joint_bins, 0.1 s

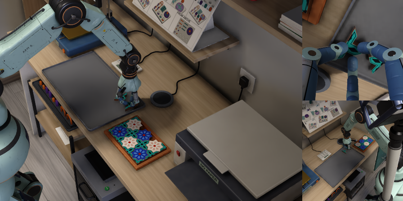R joints 7 46 93 1 34 -99, 522 -64 31, 0 0 -100, -3 100 0, 19, tips 0 -17 146, 15 9 146, -15 9 146. Torso joints 288. Base. Camera -239 -1265 1372, 43 59 -68, 82 -57 3

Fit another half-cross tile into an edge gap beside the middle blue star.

128 128 128 128 128 128 19 128 128 128 128 128 128 128 128 128 128 128 128 128
